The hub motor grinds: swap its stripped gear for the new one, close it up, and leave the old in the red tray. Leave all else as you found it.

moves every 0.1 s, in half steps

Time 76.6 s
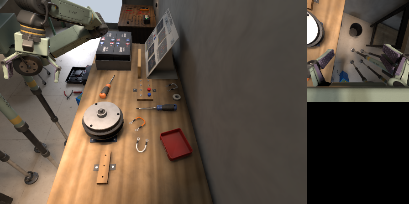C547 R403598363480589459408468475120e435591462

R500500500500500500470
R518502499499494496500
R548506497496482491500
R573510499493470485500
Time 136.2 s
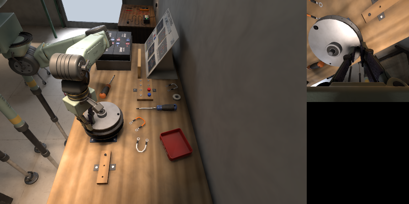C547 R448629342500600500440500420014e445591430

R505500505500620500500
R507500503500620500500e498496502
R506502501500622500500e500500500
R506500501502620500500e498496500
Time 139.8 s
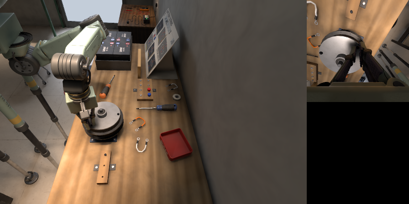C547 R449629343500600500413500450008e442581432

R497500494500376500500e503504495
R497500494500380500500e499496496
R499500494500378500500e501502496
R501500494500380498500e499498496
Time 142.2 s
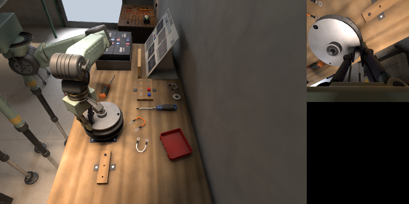C547 R449629342500600500441500419014e445590430

R507500505500622500500e499498504
R505500503500622500500e500502500
R506500501500622500500e496492503
R506500499500620500500e500498500
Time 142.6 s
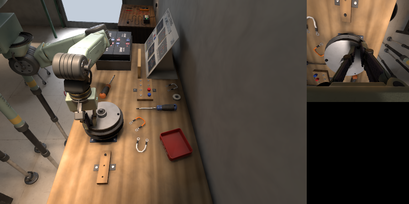C547 R450629343500600500400500496014e445590430

R506500499500622500500e500498498
R506500497500622500500e500500498
R506500497500620500500e503506493
R505500495500620500500e499496496
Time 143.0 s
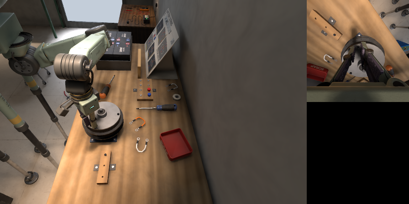C547 R451629342500600500434500575014e445590430

R503500495500620500500
R501500496500622500500e499496496
R501500494500622500500e499496496
R499500494500620500500e503504491
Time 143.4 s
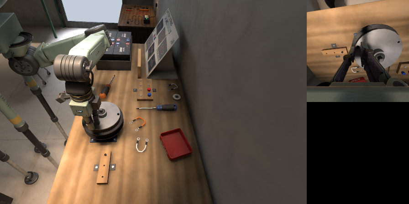C547 R451629341500600500518500598014e445590429

R497500494500620500500e501500494
R497500492500620500500
R495500495500620500500
R495500497500612502500e500500498
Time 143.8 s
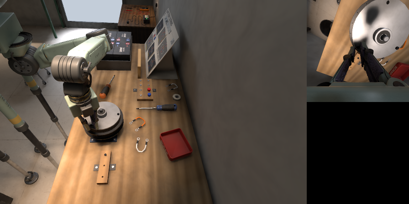C547 R450629340500600500588500548014e446593427

R498500498500570500500
hold
R500500500500504500500
hold
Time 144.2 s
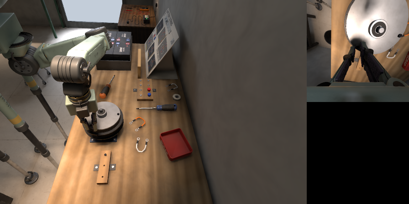C547 R450629340500600500596500529014e446591427

hold
R500500502500450500493e493480507
R502500502500400500500
R505500503500380500500
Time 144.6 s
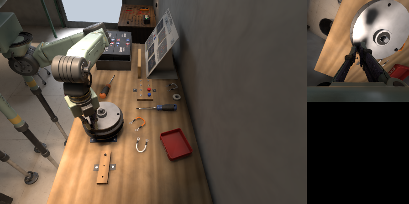C547 R451629340500600500573500569009e445587428

R505500505498380500500
R503500506500378500500
R503500506500380500497e493486507
R501500506500380500504e495494507
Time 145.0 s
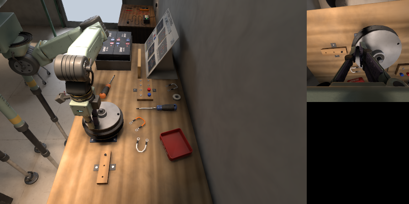C547 R451629342500600500492500600008e442582430

R499500506500378500500e499502506
R499500504500378500500e497496507
R497500505500380500500e501502504
R496500503500378500500e497494505
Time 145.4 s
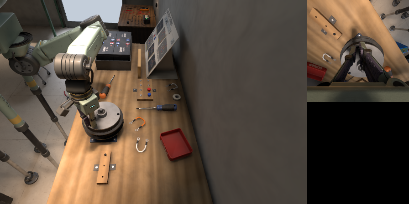C547 R450629343500600500418500557008e442582432

R494500503500380500500e500500502
R494500501500378500500e498496502
R494500499500378500500e500502500
R496500499500376500500e502502498
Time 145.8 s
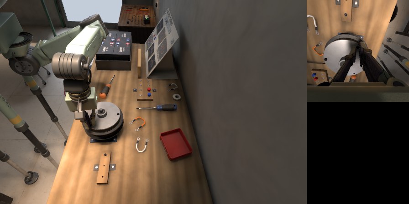C547 R449629343500600500404500470008e441581432

R495500497500378500500e501502496
R495500497500380500500e503506495
R497500494500378500500e499498494
R499500494500378500500e501500494
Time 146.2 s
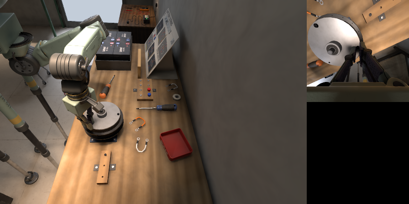C547 R448629342500600500462500407008e442582431

R499500494500380500500e499496494
R501500494500376500500e503502493
R503500493500378500500e501498494
R503500495500380500500e503504493
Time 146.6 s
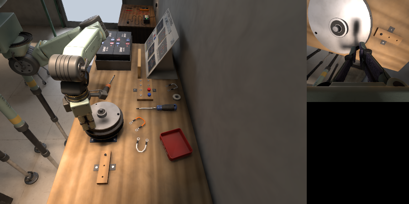C547 R448629341500600500549500413008e442581430

R505500495500378500500e497494496
R505500495500380500500
R506500497500386498500
R504500499500428498500e490478500
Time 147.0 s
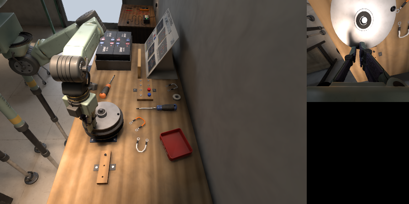C547 R449629340500600500597500478008e440577429

R502500500500474500500
hold
R500500500500500500500
R500500500500508500510
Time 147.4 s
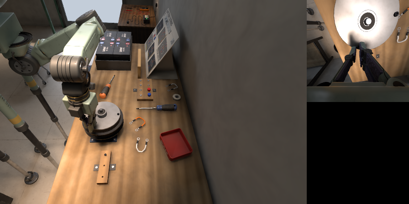C547 R449629340500600500598500482008e440577429

R498500500500550500506
R496500503500594500500
R494502503500614500500
R495502505500622500500
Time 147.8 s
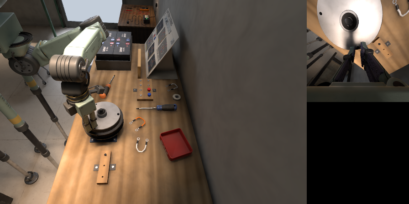C547 R448629340500600500566500425014e442582430

R497500505500624500500e518544497
R499500504500622500500
R499500506500620500500
R501500506500622500500e503510506
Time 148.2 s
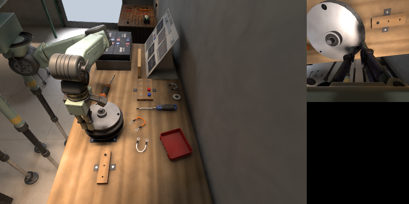C547 R448629342500600500481500402014e445590429

R501500506500620498500
R503500506500622498500e497496507
R505500505500622500500
R507500505500618500500e498496502
